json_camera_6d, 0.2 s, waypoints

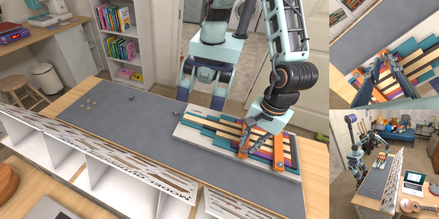R 296 124 567, 1 71 70, -70 -50 51, 24. Base. Camera 610, -1 -71 -71
{"arm": {"position": [0.296, 0.124, 0.567], "rotation": [-0.715, 0.496, -0.494, -0.700, -0.499, 0.511], "gripper": 0.024}, "base": [0.000, 0.000, 0.000]}

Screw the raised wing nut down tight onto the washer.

{"arm": {"position": [0.306, 0.132, 0.561], "rotation": [-0.715, 0.496, -0.493, -0.699, -0.499, 0.511], "gripper": 0.000}, "base": [0.000, 0.000, 0.000]}
